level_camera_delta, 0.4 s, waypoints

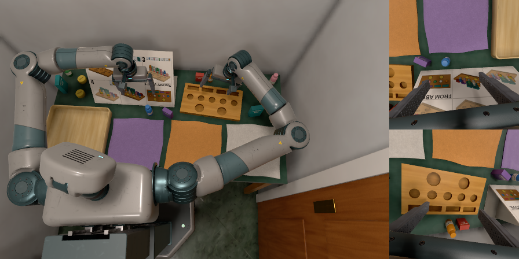R 101 1020 579, -27 96 10, -95 -29 13, 128. L -258 987 543, 0 100 0, -100 0 -3, 128. Base. Camera 1161, 0 94 34, 100 0 0

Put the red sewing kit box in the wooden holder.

R429452599513492466500 L500500500500500500500
